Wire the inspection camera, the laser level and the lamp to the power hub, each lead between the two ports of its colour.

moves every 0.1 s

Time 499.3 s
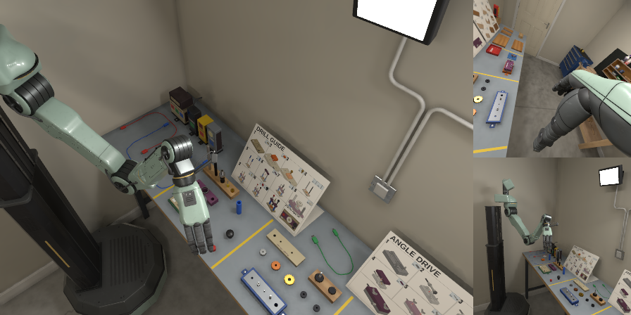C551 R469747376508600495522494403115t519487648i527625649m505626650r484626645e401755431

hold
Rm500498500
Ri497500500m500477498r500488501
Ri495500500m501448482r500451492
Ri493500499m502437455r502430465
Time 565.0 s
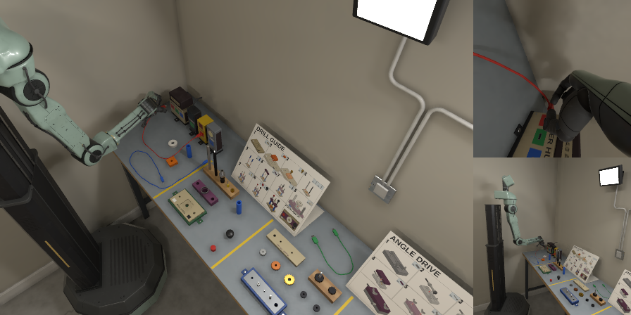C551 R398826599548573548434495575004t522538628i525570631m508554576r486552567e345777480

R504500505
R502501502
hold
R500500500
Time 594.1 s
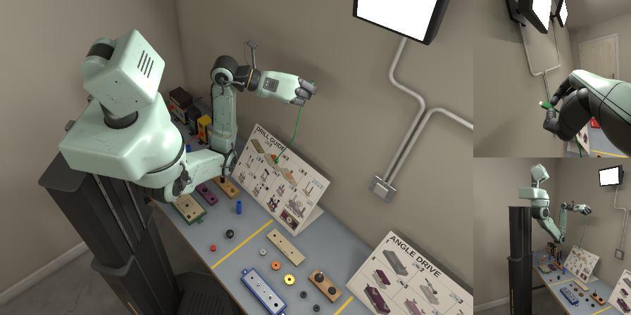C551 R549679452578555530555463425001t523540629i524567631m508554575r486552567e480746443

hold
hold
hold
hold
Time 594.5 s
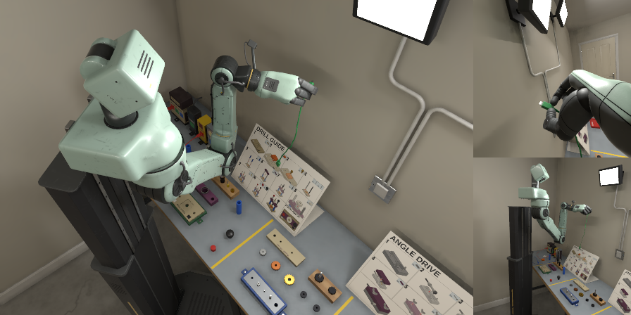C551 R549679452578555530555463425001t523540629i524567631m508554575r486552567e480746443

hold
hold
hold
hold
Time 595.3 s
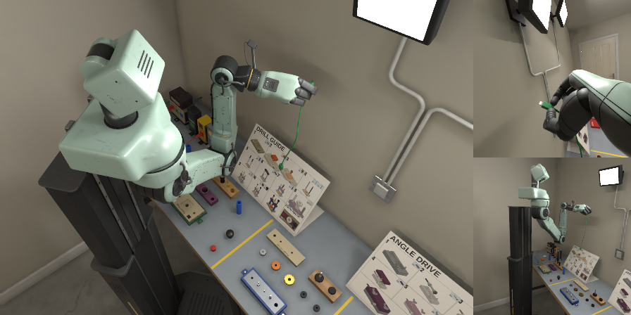C551 R549679452578555530555463425001t523540629i524567631m508554575r486552567e480746443

hold
hold
hold
hold
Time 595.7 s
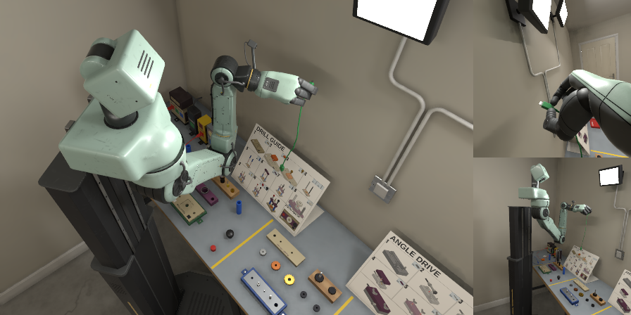C551 R549679452578555530555463425001t523540629i524567631m508554575r486552567e480746443

hold
hold
hold
hold
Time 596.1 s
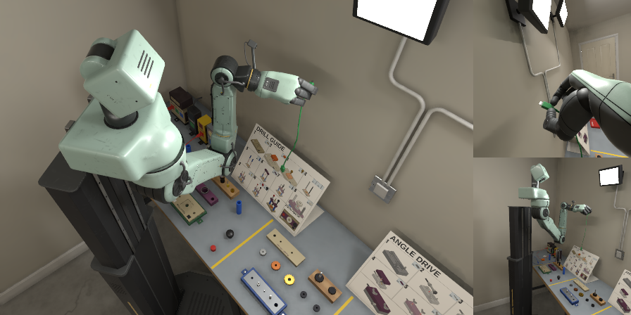C551 R549679452578555530555463425001t523540629i524567631m508554575r486552567e480746443

hold
hold
hold
hold
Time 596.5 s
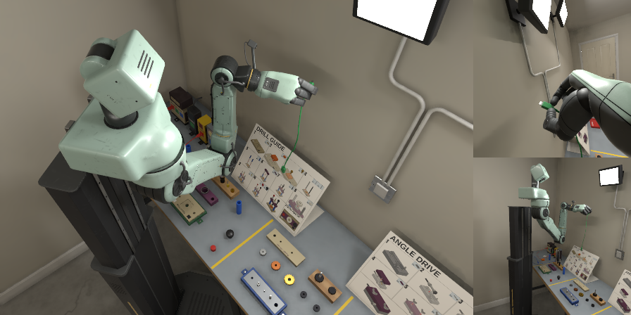C551 R549679452578555530555463425001t523540629i524567631m508554575r486552567e480746443

hold
hold
hold
hold
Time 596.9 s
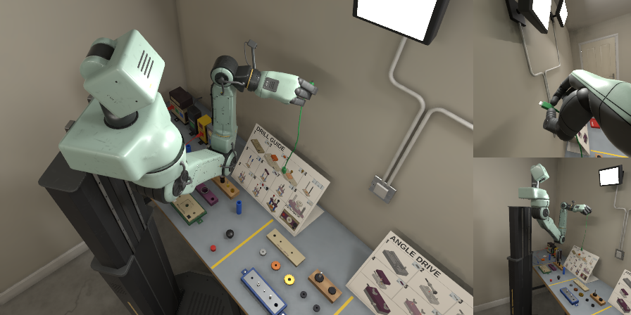C551 R549679452578555530555463425001t523540629i524567631m508554575r486552567e480746443

hold
hold
hold
hold
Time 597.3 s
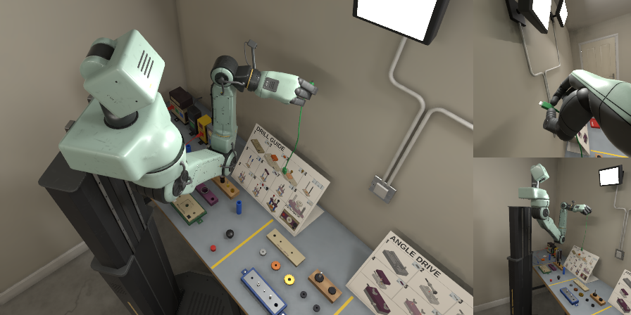C551 R549679452578555530555463425001t523540629i524567631m508554575r486552567e480746443

hold
hold
hold
hold
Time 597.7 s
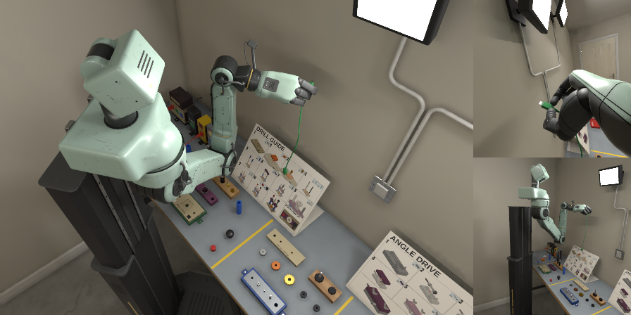C551 R549679452578555530555463425001t523540629i524567631m508554575r486552567e480746443

hold
hold
hold
hold
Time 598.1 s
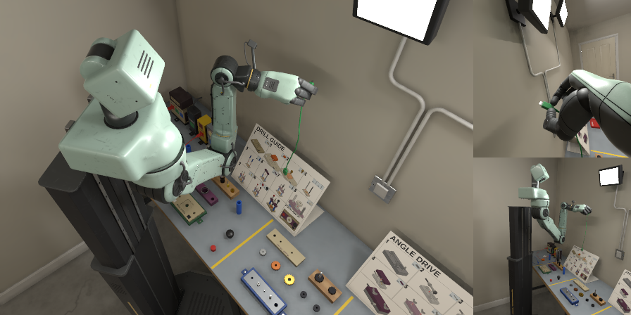C551 R549679452578555530555463425001t523540629i524567631m508554575r486552567e480746443

hold
hold
hold
B499500498
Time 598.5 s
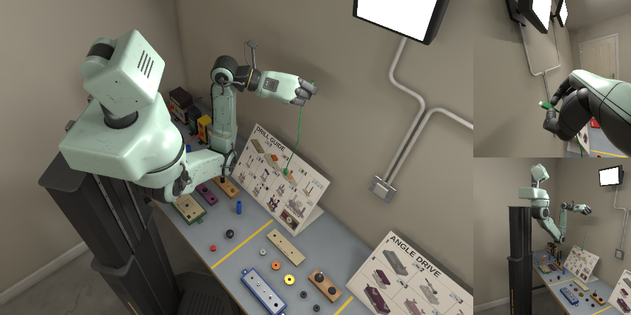C551 R549679452578555530555463425001t523540629i524567631m508554575r486552567e480746443

B494500493
R500499499 B486500487
B478500482
B471500479
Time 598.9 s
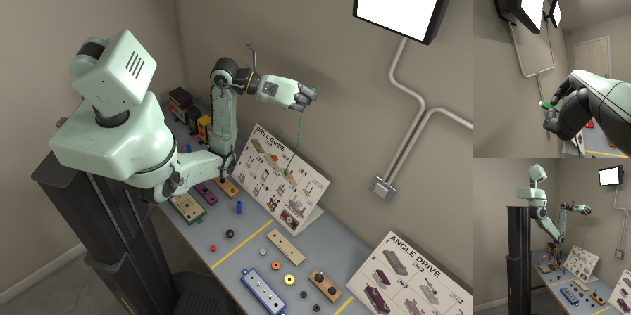C551 R548679445580555524549463421001t523540629i524567631m508554575r486552567e478746441

R496499500 B463500473
B457500467
B452501460
B448501453
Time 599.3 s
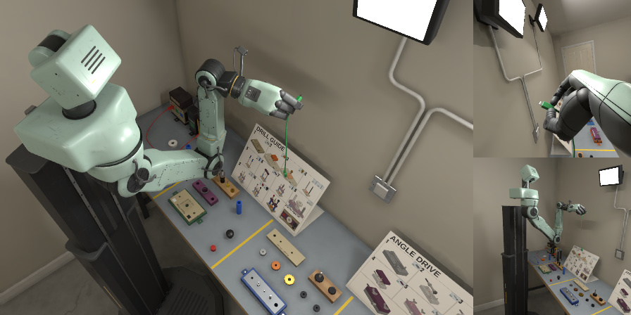C551 R536679435582555514539463416001t523540629i524567631m508554575r486552567e468746440

B444501449
B441501444
B439502440
B438502438
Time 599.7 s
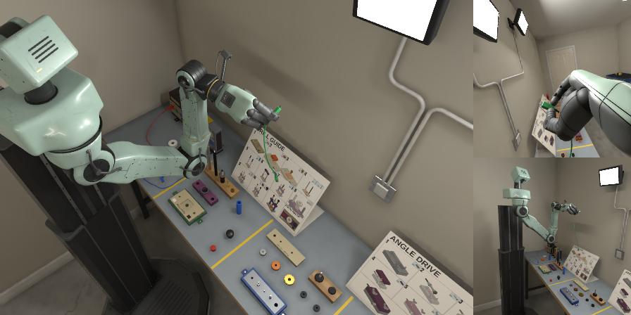C551 R519678424584555499523463410001t523540629i524567631m508554575r486552567e453746441

R500500500 B439502439
R501500500500501500500 B441502439
B443502441
B446502444
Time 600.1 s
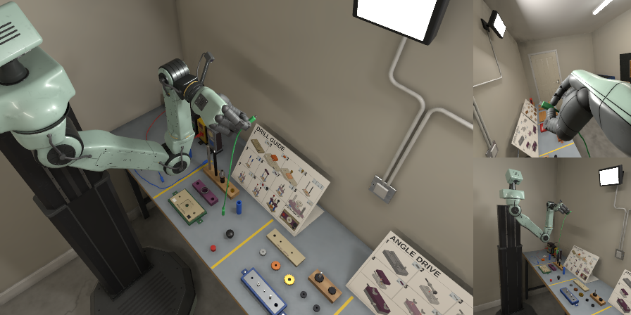C551 R500678416582555483506463407001t523540629i524567631m508554575r486552567e439746445

B451502449
B456501454
B462501461
B468501466
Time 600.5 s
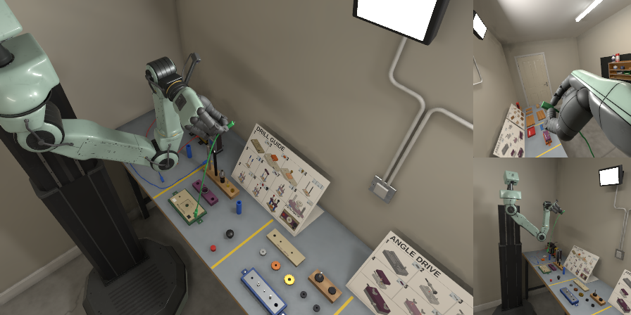C551 R486678412579555472493463407001t523540629i524567631m508554575r486552567e429746449

B476501474
B484500483
R502501499 B491500492
R502501499500499500500 B497500499
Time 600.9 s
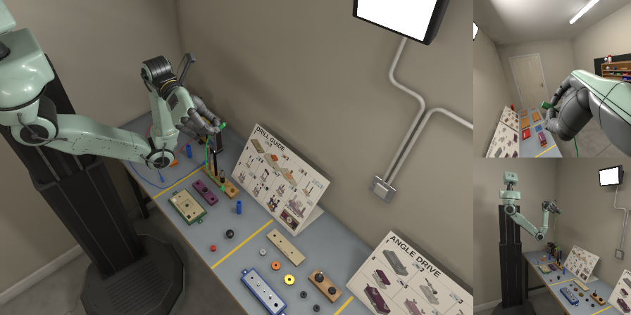C551 R482678412578555469490463408001t523540629i524567631m508554575r486552567e425746451

B499500505
R501500499500500500500 B498500513
B496500521
R498499503 B494500529
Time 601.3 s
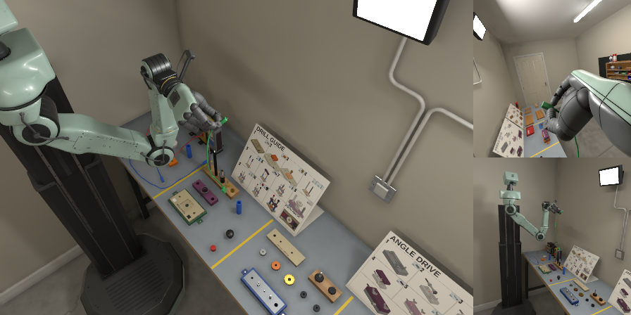C551 R483679419579555473495463407001t523540629i524567631m508554575r486552567e424747454

B492500536
B491500542
R500500500 B490500548
R500500500 B489499553
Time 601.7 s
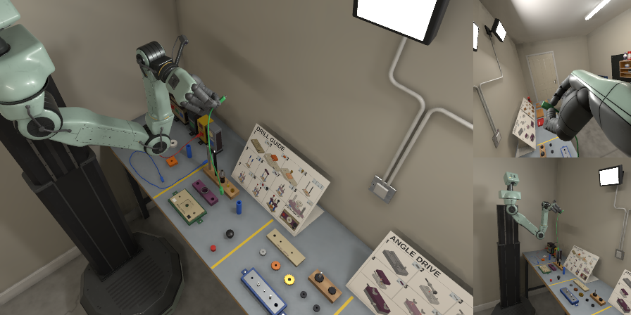C551 R482679441582555484507463407001t523540629i524567631m508554575r486552567e419747467

B488499557
B487499560
B487499563
B486499566
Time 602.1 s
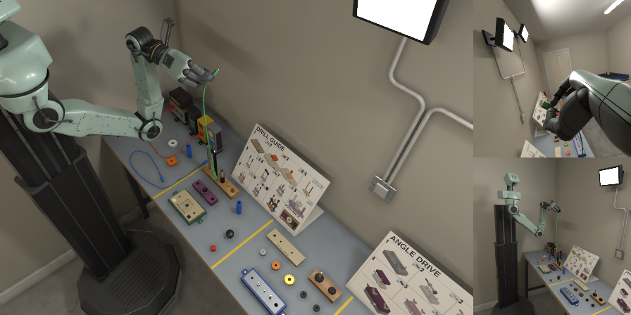C551 R475678472584555500524463411001t523540629i524567631m508554575r486552567e408747485

B486499566
B486499566
B486499566
B486499565
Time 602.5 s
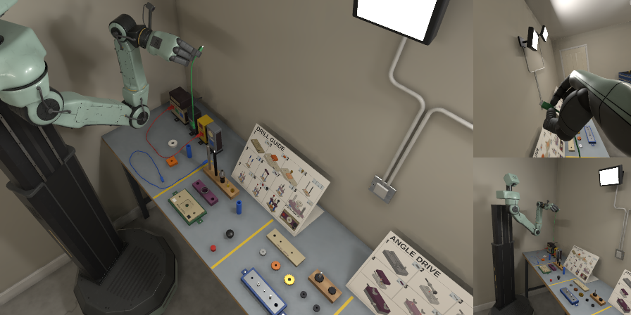C551 R462678503582555517542463417001t523540629i524567631m508554575r486552567e394747502

B486499563
B487499560
B488499556
B489499551
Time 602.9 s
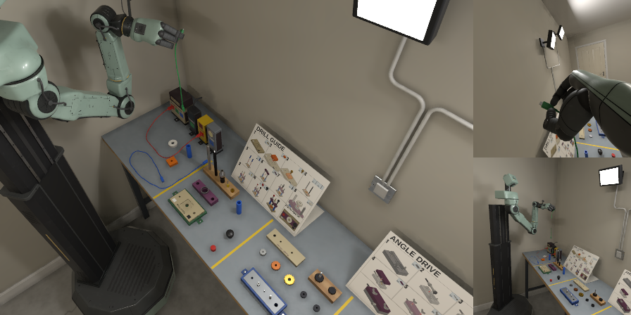C551 R444678527578555532556463426001t523540629i524567631m508554575r486552567e377747515

B490499546
B492499540
B493500534
R501500499 B494500527
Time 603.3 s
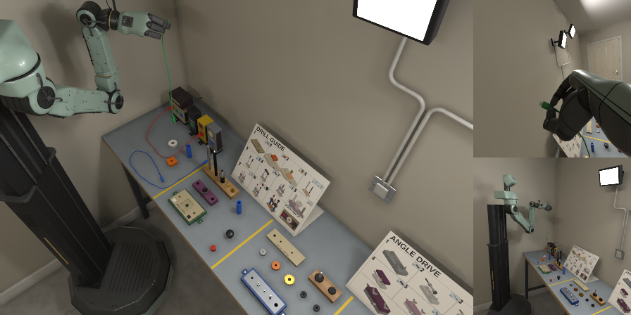C551 R431678541573555540564463433001t523540629i524567631m508554575r486552567e365747521

B496500521
B497500514
R502500499 B499500507
hold
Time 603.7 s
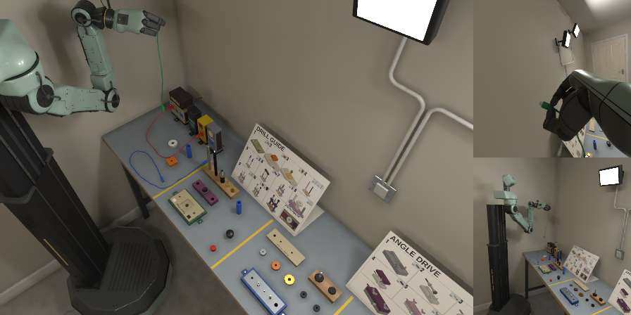C551 R427678545572554543567463436001t523540629i524567631m508554575r486552567e361747523

R501500499
hold
hold
hold
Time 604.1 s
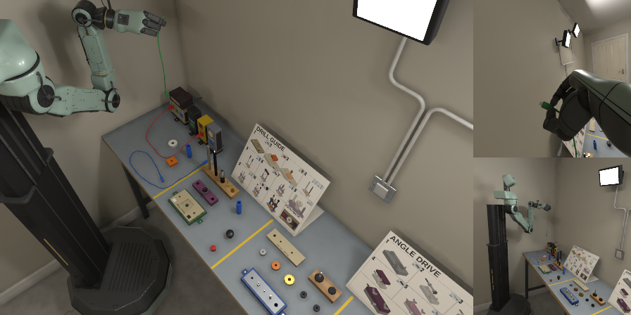C551 R427678545572555543567463436001t523540629i524567631m508554575r486552567e361747523

hold
Rt500510496i502489494
hold
hold
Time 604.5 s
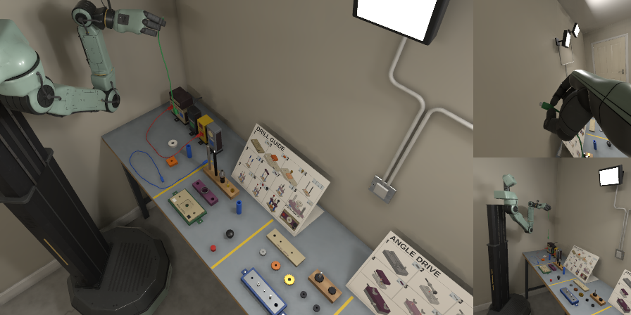C551 R428678545572555543567463436001t522540629i524567632m508554575r486552567e361747523

hold
hold
hold
hold
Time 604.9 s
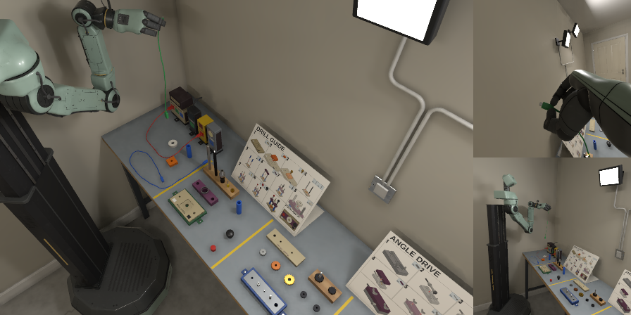C551 R427678545572555543567463436001t522540629i524567632m508554575r486552567e361747523

hold
hold
hold
hold
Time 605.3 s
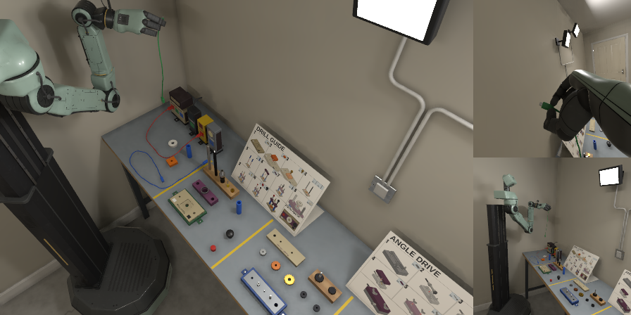C551 R427678545572555543567463436001t522540629i524567632m508554575r486552567e361747523

hold
hold
hold
hold
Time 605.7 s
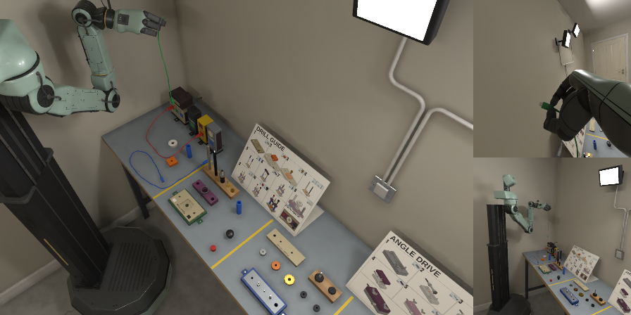C551 R427678545572555543567463436001t522540629i524567632m508554575r486552567e361747523

hold
hold
hold
hold
